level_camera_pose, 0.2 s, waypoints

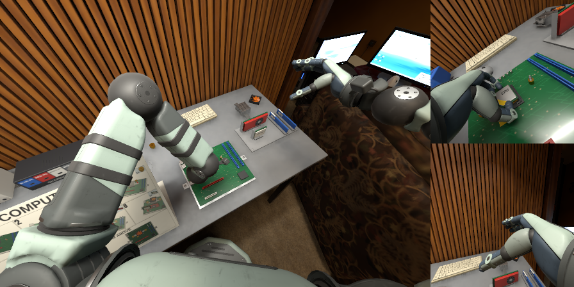R 203 254 381, -79 50 35, 19 -34 92, 81, tips 13 -10 103, 18 89 104, 3 90 105, -11 90 102. L -29 615 340, 33 93 16, 47 -1 -88, 21, tips 15 -16 91, 14 -61 92, 6 -38 53, -9 -36 46. Base. Head 7 54. Camera 652, 0 81 58, 100 0 0
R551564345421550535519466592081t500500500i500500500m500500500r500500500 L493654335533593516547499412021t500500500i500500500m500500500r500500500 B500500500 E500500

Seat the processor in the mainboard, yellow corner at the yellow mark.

R551564345421550535519465592081 L492655335533593516547499412006t500492498i502510496
